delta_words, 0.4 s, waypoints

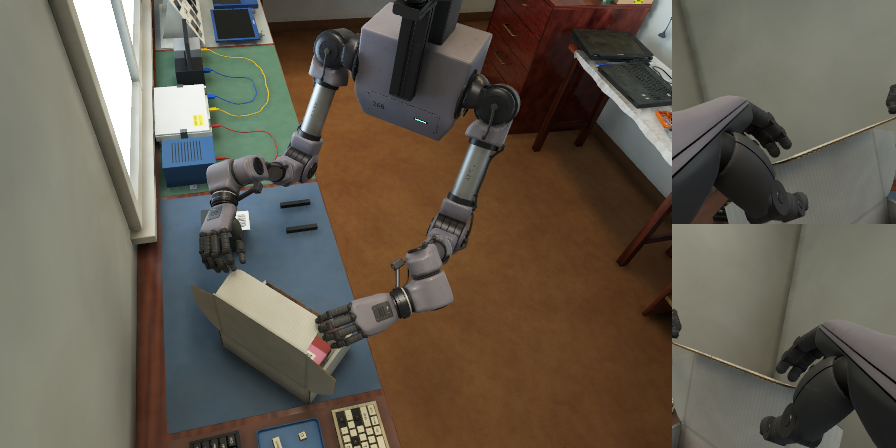R -161 939 699, 34 69 -64, -30 -57 -77, 50, tips 15 14 124, 23 79 125, 5 79 126, -14 80 121, -35 80 109. L 58 939 556, -72 69 5, 59 57 57, 50, tips 15 -14 124, 23 -79 125, 5 -79 125, -14 -82 121, -35 -80 109. Base. Camera 1989, 5 75 66, 100 -7 0

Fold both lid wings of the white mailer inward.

R left 108 down 19 tipaway 10 cw 5 tipright 24 close 1t500500500i500501500r500500500l500500500 L right 42 down 19 near 98 tipaway 27 ccw 5 close 1t500500500i500500499r500502500l500500500 B500500500
